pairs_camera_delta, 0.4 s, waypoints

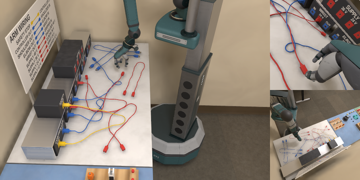R -83 -157 1599, 15 76 64, -98 19 0, 18, tips 15 24 124, 15 70 125, 7 43 74. Base. Camera 1814, 1 -75 -66

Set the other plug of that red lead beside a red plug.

position x=+0 y=-4 z=-5 rotation rx=-0.5 ry=+0.5 rz=+0.2 grip=-1 thumb thumb_x=+0 thumb_y=-1 thumb_z=+0 index index_x=+0 index_y=+0 index_z=+0 middle middle_x=+0 middle_y=+0 middle_z=+0
